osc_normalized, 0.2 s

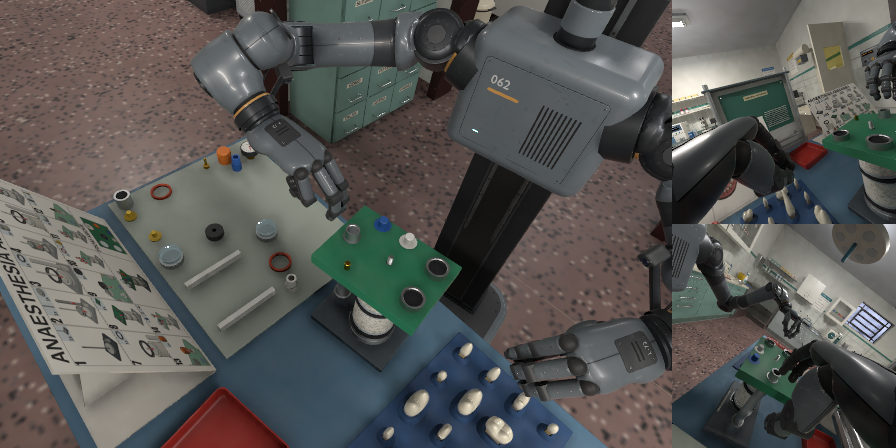R 507 -164 250, -3 33 -94, 10 94 32, 56, tips 17 10 123, 27 83 124, 6 83 125, -13 40 66. L 530 178 235, 23 -53 -82, -84 32 -44, 0, tips 16 -38 123, 24 -49 124, 6 -50 124, -13 -51 121. Base. Camera 849 100 723, -53 -35 -77, -62 78 7

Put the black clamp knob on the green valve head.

[0.040, -0.214, -0.123, -0.083, 0.032, -0.210, -0.18, 0.000, 0.000, 0.000, 0.000, 0.000, 0.000, 0.000, 0.000, 0.000, 0.000, 0.000, 0.000, 0.000, 0.000, 0.000, 0.000, 0.000, 0.000, 1.00, 0.000, 0.000, 0.000, 0.000, 0.000, 0.000, 0.000, 0.000, 0.000, 0.000, 0.000, 0.000, 0.000, 0.000, 0.000]
